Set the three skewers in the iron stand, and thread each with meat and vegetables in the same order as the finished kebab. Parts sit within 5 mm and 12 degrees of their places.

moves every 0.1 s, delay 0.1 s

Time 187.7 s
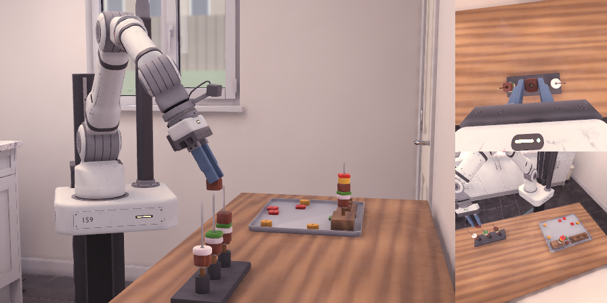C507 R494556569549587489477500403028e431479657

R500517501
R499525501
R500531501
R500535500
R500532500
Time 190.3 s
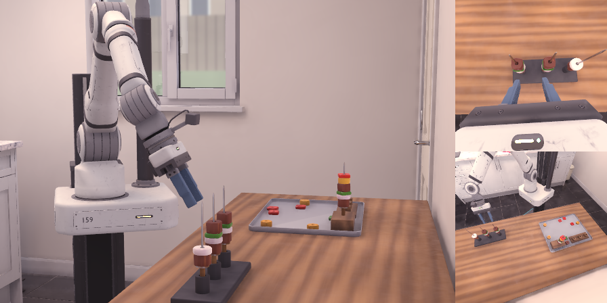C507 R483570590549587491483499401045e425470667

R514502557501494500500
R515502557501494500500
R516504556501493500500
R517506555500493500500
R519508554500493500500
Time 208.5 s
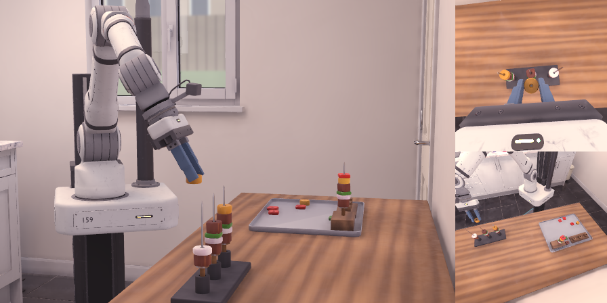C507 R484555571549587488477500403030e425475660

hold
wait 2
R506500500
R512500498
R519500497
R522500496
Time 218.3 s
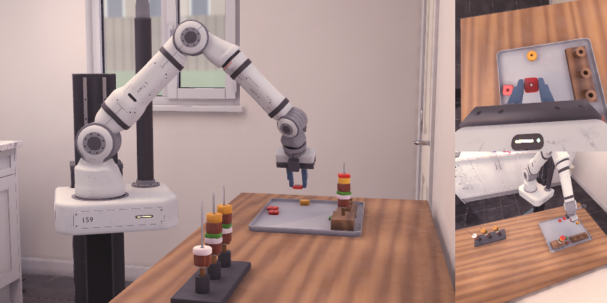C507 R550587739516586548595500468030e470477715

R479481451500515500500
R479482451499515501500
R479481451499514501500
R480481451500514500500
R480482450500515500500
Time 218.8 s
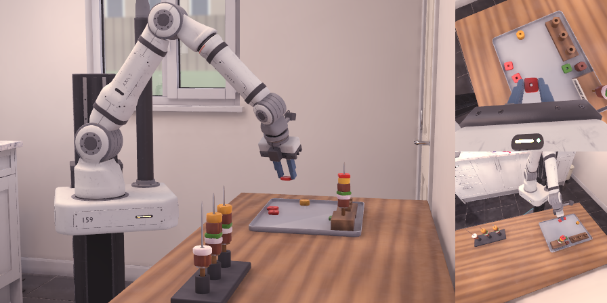C507 R540577714528586542583500444030e454467707

R479482449500515500500
R479483450499515501500
R479485449499515501500
R479487449500515500500
R478487448500514500500
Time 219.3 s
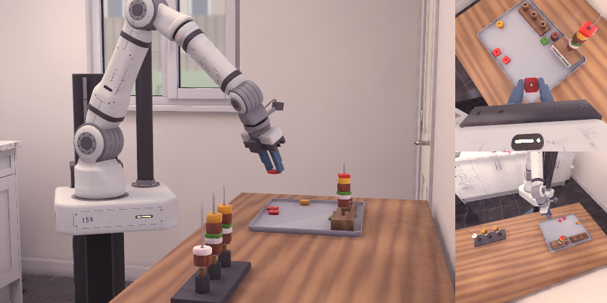C507 R529569687538586533565500424030e441462701

R478488448500514500500
R478489448499515501500
R478490448499515501500
R478490447499515500500
R478491447500515500500
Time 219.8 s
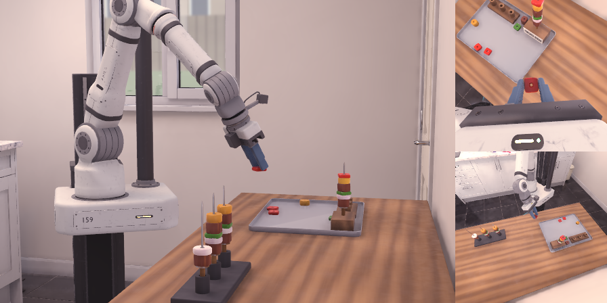C507 R518563660545587522543500410030e433460696

R478492447500515500500
R478493447500515500500
R478493447499515500500
R478493447499515501500
R478493447499515501500
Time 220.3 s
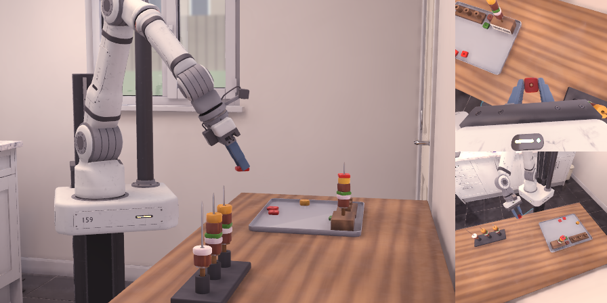C507 R506559633549586509518500402030e428461690

R477494447500516500500
R477495446500516500500
R477495446499515500500
R478496448499514500500
R480496453499513500500
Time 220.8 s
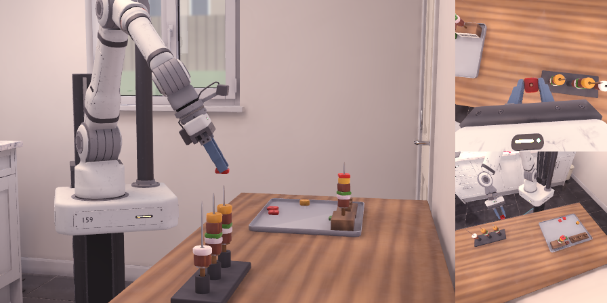C507 R495556605550586496491500400030e426464680

R483497460500512500500
R487497470500509500500
R491498480500506500500
R496499490
R499500497499501501500
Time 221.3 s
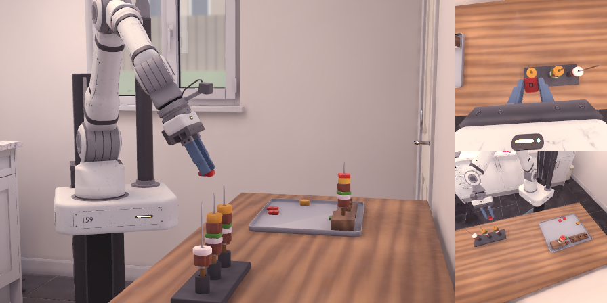C507 R489555591549586489477501403030e425466674

hold
hold
hold
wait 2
R505499500
R511499499
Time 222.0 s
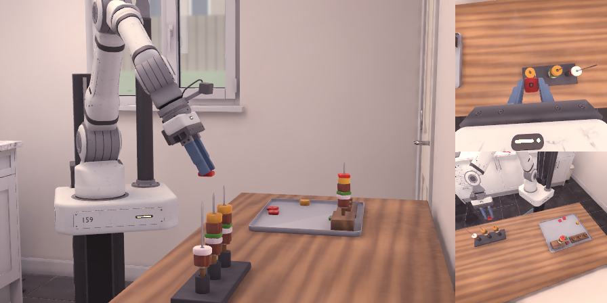C507 R489555591548587488477500403030e425466674

R518500497
R522501497
R519505497
R512509499
R505512499
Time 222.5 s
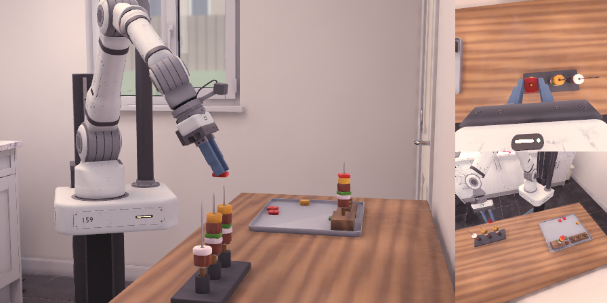C507 R497556590548587488477500403030e430469671

R501512500
R500514500
R500515500500500499500
R500519501
R499522501
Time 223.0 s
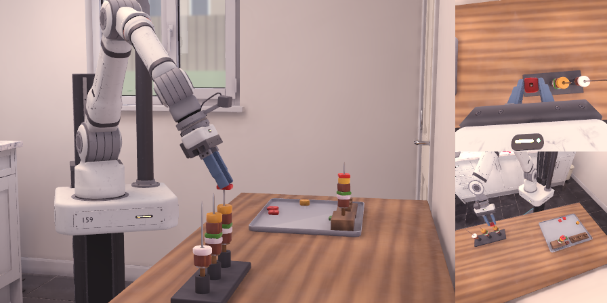C507 R498563590549586488477500403030e431471669

R500519501
R500512500
R500505500
hold
hold
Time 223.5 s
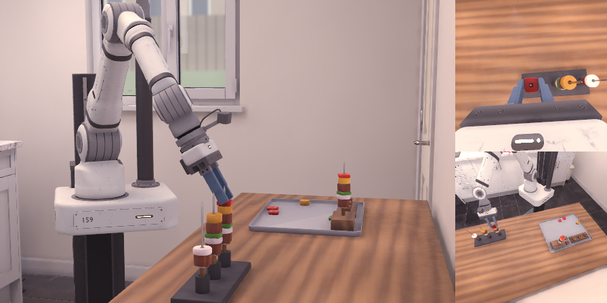C507 R498570590549586488477500403030e432473667

hold
R500500500500500500516
hold
hold
hold
hold
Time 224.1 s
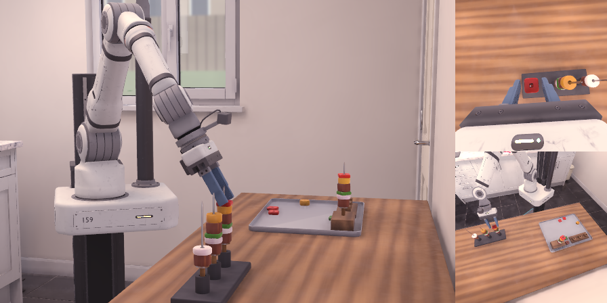C507 R498571590549586488477500403046e432473667

hold
R496498501
R489494503
R479489507
R470483512500499500500
R474484525500494500500
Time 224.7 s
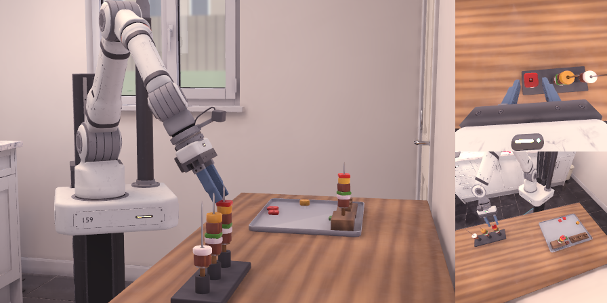C507 R493568592549586488477500403046e428469671

R489489541500488500500
R507496553501483501500
R517501558501481501500
R521503558500480500500
R521503558500480500500
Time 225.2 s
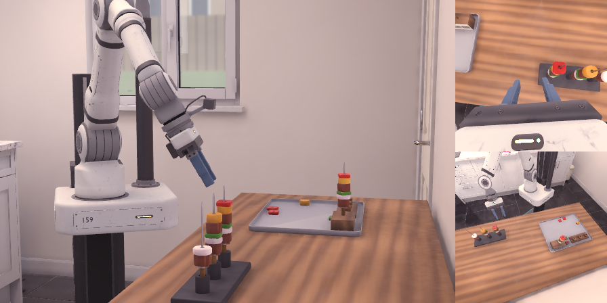C507 R492565615550587501502500400046e426463683

R521504557501480500500
R521506557501481500500
R521507556501481500500
R521509556500480500500
R521511556500480500500
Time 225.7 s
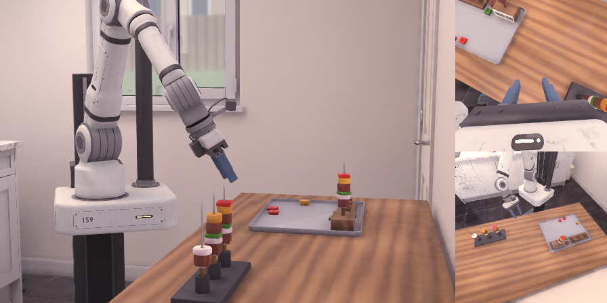C507 R502567644546587518536500407046e429461691

R521513555501480499500
R520514555501481499500
R520515555501481500500
R520515555500481500500
R520516554500480500500
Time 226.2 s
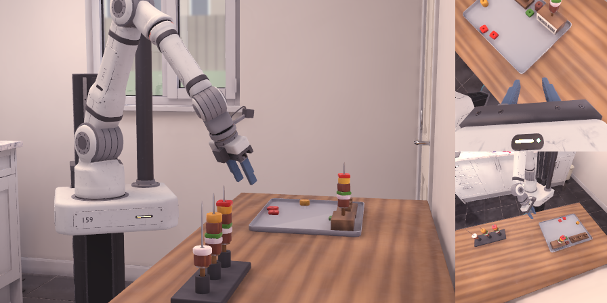C507 R513575673538587533565500424046e438462696

R519517553501480500500
R519518553501481500500
R519518553500481500500
R519519553500481499500
R519519552501481499500
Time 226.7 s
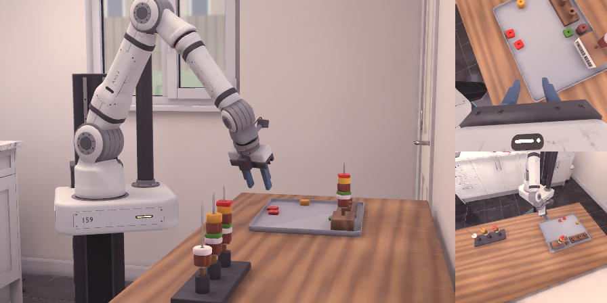C507 R523584700524587543587500451046e452467701

R519520551501481500500
R518519548500482500500
R516518544500484500500
R512514535501488500500
R509509524501492500500
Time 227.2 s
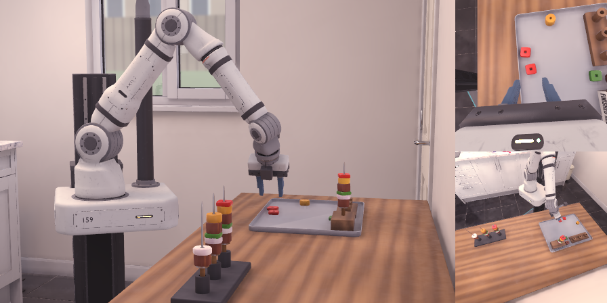C507 R532594725509587549598500481046e466475708

R506505514500495499500
hold
hold
hold
hold
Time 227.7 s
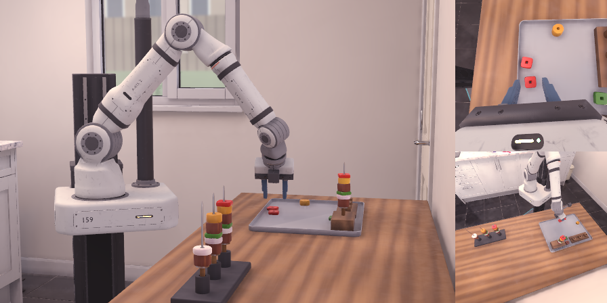C507 R534596730507587549599500487046e468476710

hold
R499507503500500500497
R498515506500500500496
R498522506
R499523504
